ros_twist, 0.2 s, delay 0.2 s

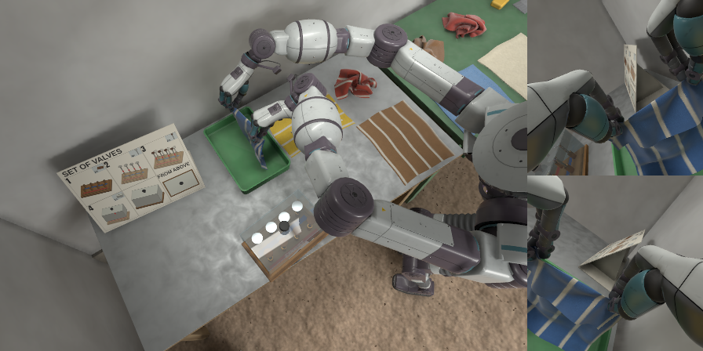R 1000 -173 201, 15 19 -97, 60 76 24, 0, tips 21 47 153, 26 66 155, 6 62 155. L 873 -68 203, 29 26 -92, -68 -62 -39, 0, tips 20 -49 154, 31 -64 156, 6 -62 154. Base. Camera 611 533 1268, 17 -39 -91, -96 -27 -6

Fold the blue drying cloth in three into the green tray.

right_twist: {linear: {x: 0.024, y: 0.022, z: -0.008}, angular: {x: 0.00, y: 0.00, z: 0.00}}
right_gripper: {position: 0.000}
right_thumb: {thumb_x: 0.000, thumb_y: 0.000, thumb_z: 0.000}
right_index: {index_x: 0.000, index_y: 0.000, index_z: 0.000}
right_middle: {middle_x: 0.000, middle_y: 0.000, middle_z: 0.000}
left_twist: {linear: {x: 0.028, y: 0.034, z: -0.005}, angular: {x: 0.00, y: 0.00, z: 0.00}}
left_gripper: {position: 0.000}
left_thumb: {thumb_x: 0.000, thumb_y: 0.000, thumb_z: 0.000}
left_index: {index_x: 0.000, index_y: 0.000, index_z: 0.000}
left_middle: {middle_x: 0.000, middle_y: 0.000, middle_z: 0.000}
cmd_vel: {linear: {x: 0.000, y: 0.000}, angular: {z: 0.00}}
